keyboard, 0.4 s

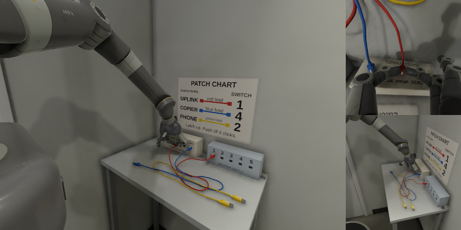R 17 363 819, 20 90 39, -86 -3 50, 7, tips 0 -18 158, 30 95 176, 0 12 161, -30 94 177. Camera 421, 0 23 97, 100 -1 0

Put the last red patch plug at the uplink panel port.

> a3 f2 s3 e1 j1 z6 thumb 0 -15 6 middle 0 21 10
